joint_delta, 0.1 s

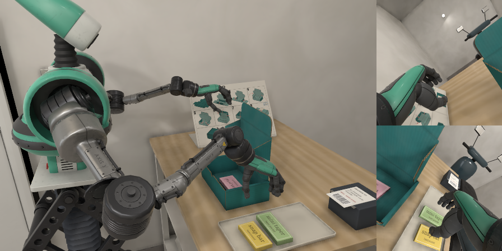R joints 31 58 -34 111 40 -69 40, 510 -276 119, 0 0 -100, 100 -2 0, 65, tips 15 7 124, 21 86 125, 4 87 125, -13 87 121, -26 83 111. L joints 33 49 -32 115 14 -51 47, 596 204 239, 56 -7 -83, -82 7 -56, 40, tips 15 -19 124, 21 -74 125, 4 -74 126, -12 -75 121, -27 -76 109. Torso joints 318. Base. Camera 116 -973 624, 24 91 -35, 96 -28 -5

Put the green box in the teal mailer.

R495496502412513568446499t500500500i500500500m500500500r500500500l499504499 L500500500500500500500499t500500500i500500500l500500500 B500500500
